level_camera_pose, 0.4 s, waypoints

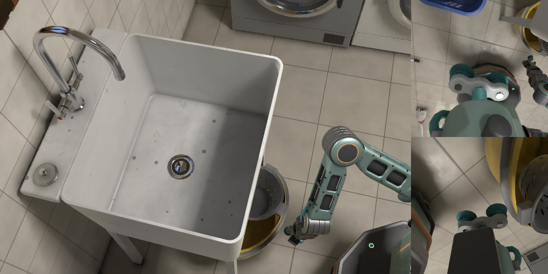R 179 1688 433, -14 98 11, -81 -17 56, 40. L -3 1226 131, 0 100 0, 26 0 96, 40. Camera 1989, -7 89 44, 100 8 0
R545922358486598511419483556040 L499806283500600500526500596040

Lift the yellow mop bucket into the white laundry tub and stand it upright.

R545937359486598511420483557040
